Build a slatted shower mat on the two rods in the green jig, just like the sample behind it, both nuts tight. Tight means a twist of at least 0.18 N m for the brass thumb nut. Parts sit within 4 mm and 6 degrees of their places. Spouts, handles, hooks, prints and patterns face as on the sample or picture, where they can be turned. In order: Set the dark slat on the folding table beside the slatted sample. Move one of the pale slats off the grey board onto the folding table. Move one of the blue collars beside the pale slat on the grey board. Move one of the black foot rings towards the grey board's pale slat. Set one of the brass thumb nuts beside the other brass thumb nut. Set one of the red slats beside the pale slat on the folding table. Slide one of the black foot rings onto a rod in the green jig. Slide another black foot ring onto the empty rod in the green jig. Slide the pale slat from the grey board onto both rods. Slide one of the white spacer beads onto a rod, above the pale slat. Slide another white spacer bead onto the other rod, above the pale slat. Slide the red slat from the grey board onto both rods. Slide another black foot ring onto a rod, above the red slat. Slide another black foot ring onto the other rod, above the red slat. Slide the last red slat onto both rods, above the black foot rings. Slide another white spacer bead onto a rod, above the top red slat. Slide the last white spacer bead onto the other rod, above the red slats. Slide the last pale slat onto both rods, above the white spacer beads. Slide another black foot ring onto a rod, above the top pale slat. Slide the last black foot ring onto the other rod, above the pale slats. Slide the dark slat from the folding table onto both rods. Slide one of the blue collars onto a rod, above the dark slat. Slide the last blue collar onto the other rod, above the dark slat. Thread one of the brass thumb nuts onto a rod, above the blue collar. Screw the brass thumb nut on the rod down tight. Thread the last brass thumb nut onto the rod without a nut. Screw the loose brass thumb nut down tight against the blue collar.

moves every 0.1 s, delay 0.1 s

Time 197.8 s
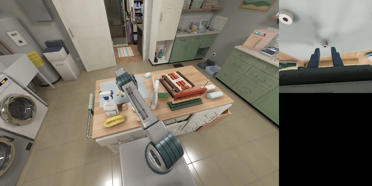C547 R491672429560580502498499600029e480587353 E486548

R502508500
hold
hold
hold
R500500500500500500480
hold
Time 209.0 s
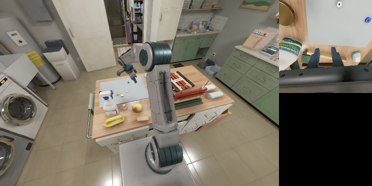C547 R489637411531594515457500590029e514540334 E486548

R472532507507510485500e456536520
R473532507506510484500
R472534507504511487500
R469535506503511491500
R472531505501509496500
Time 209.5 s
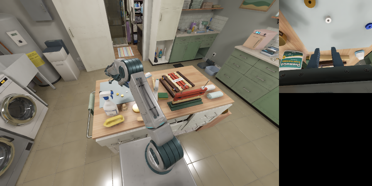C547 R474654415556581514476499597029e490561345 E486548

R480523503500506499500
R489513502500504500500
hold
hold
hold
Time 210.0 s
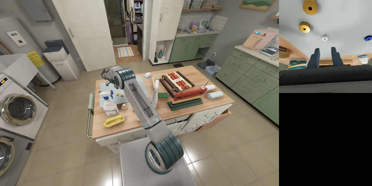C547 R466663416559580509485499599029e481578349 E486548

hold
R500500500
R500501500
R502508500
R504516500
R505521501
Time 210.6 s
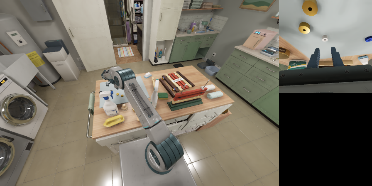C547 R466665416559580510485499599029e481578349 E486548

R505521501
R505519501
R504515500
R503508500
hold
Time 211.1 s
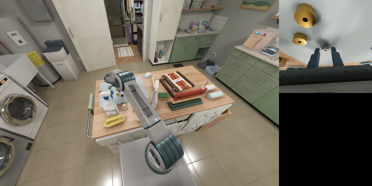C547 R469675416559580510485499599029e480583351 E486548

R500500500
hold
R500500500500500500479
hold
hold
hold
